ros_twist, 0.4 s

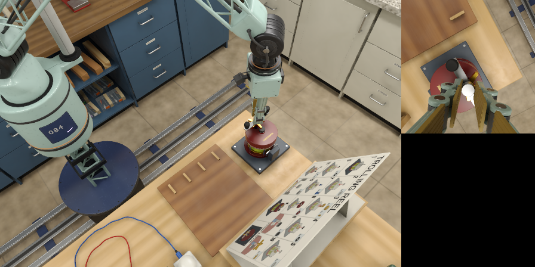R 709 551 187, 0 1 -100, -79 62 0, 22. Camera 1101 30 1056, -45 31 -83, 65 75 -7

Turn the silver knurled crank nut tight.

twist: {linear: {x: 0.001, y: -0.001, z: 0.000}, angular: {x: 0.00, y: 0.00, z: -0.01}}
gripper: {position: 0.037}
